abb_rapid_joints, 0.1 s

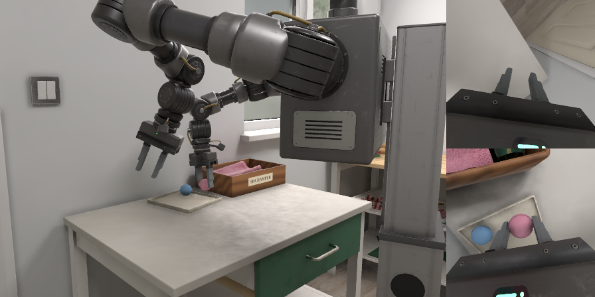R joints 88 28 -112 69 -71 13 61, 576 -294 62, -13 5 -99, -94 32 14, 46. L joints 109 7 -115 115 -75 -11 124, 520 113 201, 38 13 -91, 87 30 40, 36. Torso joints 751. Base. Camera -108 894 410, 45 -88 -15, -89 -46 0
T_ROB_R: MoveAbsJ [87.5,28.0,-111.8,69.4,-71.4,12.9,61.4], vmax, fine, tool0;
T_ROB_R: g_MoveTo 46.4;
T_ROB_L: MoveAbsJ [109.5,7.4,-115.2,114.5,-75.1,-11.1,124.1], vmax, fine, tool0;
T_ROB_L: g_MoveTo 36.0;
Set_torso [750.9];
Set_base [0.0,0.0,0.0];

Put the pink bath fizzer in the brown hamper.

T_ROB_R: MoveAbsJ [93.2,29.4,-114.6,73.7,-72.2,16.2,63.5], vmax, fine, tool0;
T_ROB_R: g_MoveTo 43.6;
T_ROB_L: MoveAbsJ [110.6,7.6,-114.6,114.8,-75.4,-10.0,124.1], vmax, fine, tool0;
Set_torso [741.6];
